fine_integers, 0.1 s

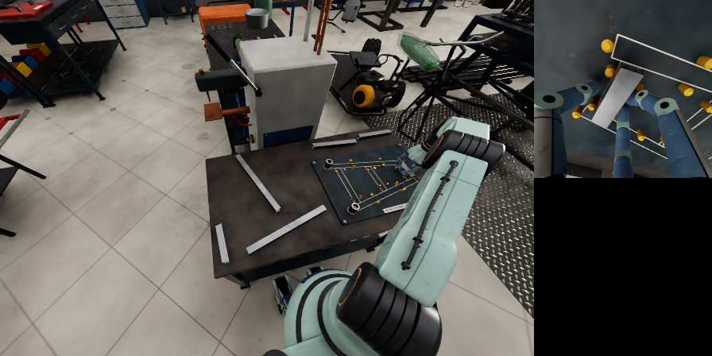R 368 -562 832, 1 3 -100, 2 100 4, 26, tips 0 -42 147, 9 6 146, -10 6 147. Base. Camera 42 192 1510, 54 -14 -83, -25 -97 0
36826,-56250,83175,249,31321,549,2638,0,-4168,14675,904,590,14629,-956,567,14678,0,0,0

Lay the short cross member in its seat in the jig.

36852,-56154,84375,253,31318,537,3020,0,-4368,14675,1203,790,14729,-1156,767,14678,-2,-4,-1
